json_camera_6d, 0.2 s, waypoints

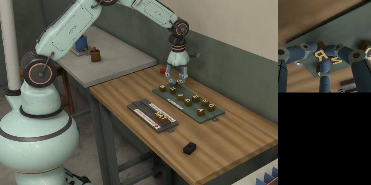R 177 -51 1531, 7 88 48, -43 46 -78, 19, tips 0 -23 146, 8 4 145, -18 11 146. Base. Camera 756, -8 -87 -48
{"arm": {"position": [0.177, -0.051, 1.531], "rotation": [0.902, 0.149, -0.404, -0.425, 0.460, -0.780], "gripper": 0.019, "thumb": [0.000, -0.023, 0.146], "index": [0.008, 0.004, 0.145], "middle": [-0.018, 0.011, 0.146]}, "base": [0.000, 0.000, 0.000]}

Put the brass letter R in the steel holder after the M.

{"arm": {"position": [0.170, -0.068, 1.512], "rotation": [0.902, 0.149, -0.404, -0.425, 0.460, -0.780], "gripper": 0.004, "thumb": [0.000, -0.018, 0.144], "index": [0.003, 0.001, 0.142], "middle": [-0.012, 0.006, 0.143]}, "base": [0.000, 0.000, 0.000]}
